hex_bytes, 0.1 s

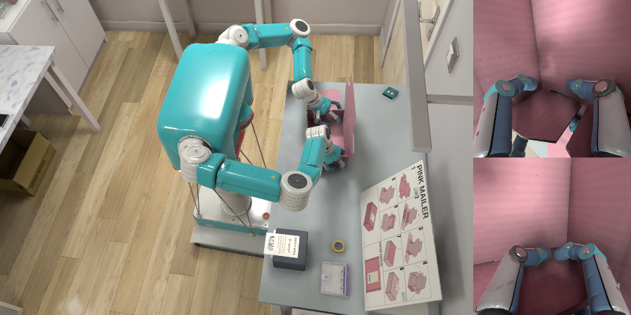R 229 1331 764, 40 92 -2, 59 -27 -76, 11, tips 0 -11 121, 12 0 118, 0 13 122, -14 0 119. L 242 1332 985, 59 80 -12, -68 41 -61, 52, tips 0 31 122, 33 0 123, 0 -35 123, -30 0 122. Base. Camera 2160, -11 85 52, 99 12 0

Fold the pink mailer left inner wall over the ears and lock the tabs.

800800800800800800FFF8008008008008008008008008008008008008008008008008008008CD8008008008008008008008008007F3800800800800800
